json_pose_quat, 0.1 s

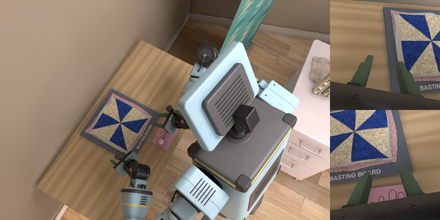R 400 3 78, 67 17 -72, 26 -97 1, 51. L 419 289 102, 70 -2 -72, -4 -100 -1, 45. Base. Camera 84 522 1594, 20 -35 -91, -76 -64 8
{"right": {"position": [0.400, 0.003, 0.078], "rotation": [0.045, -0.919, -0.125, -0.372], "gripper": 0.051}, "left": {"position": [0.419, 0.289, 0.102], "rotation": [0.004, 0.926, -0.020, 0.376], "gripper": 0.045}, "base": [0.000, 0.000, 0.000]}

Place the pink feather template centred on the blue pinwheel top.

{"right": {"position": [0.350, 0.015, 0.085], "rotation": [0.070, -0.908, -0.188, -0.368]}, "left": {"position": [0.419, 0.331, 0.119], "rotation": [-0.021, 0.926, 0.031, 0.376]}}
